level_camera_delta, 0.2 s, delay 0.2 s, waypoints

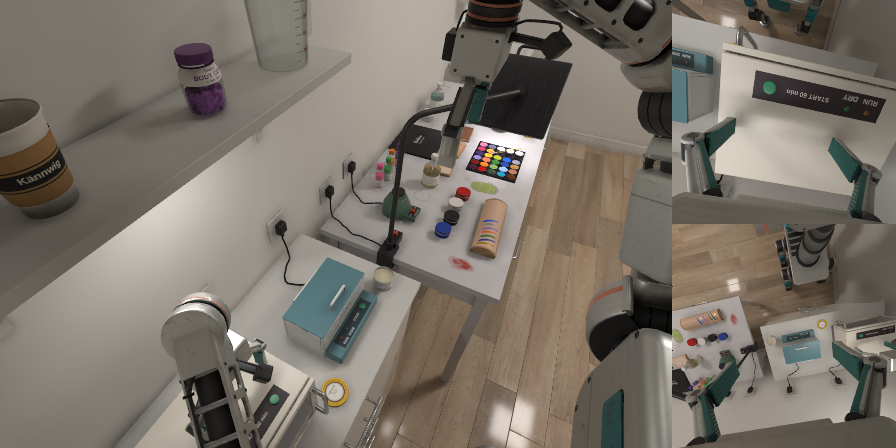R 197 322 518, 0 100 0, -49 0 -87, 144. L -204 726 266, 0 100 0, -49 0 -87, 144. Camera 946, -1 70 71, 100 2 0

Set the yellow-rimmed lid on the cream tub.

R490517496500500500494
